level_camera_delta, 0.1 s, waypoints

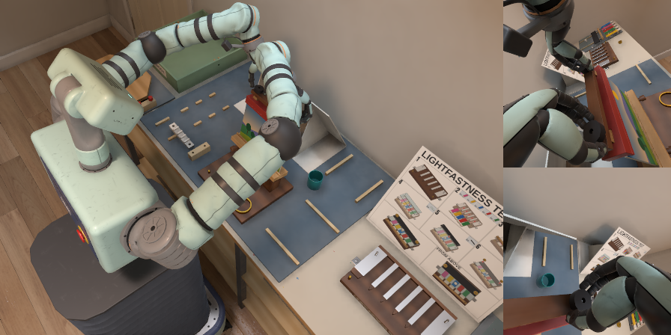R 126 873 806, -17 98 -15, 98 15 -13, 32, tips 13 17 105, 18 61 105, 3 62 106. L 30 872 922, -17 98 -13, -85 -8 52, 32, tips 13 -18 104, 18 -63 106, 3 -61 105. Base. Camera 1192, 1 81 58, 100 -1 0

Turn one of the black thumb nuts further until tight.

R499500498513427511503t500499500i500501500m500501500 L501500498513424510502t500502500i500500500m500500500 B500500500
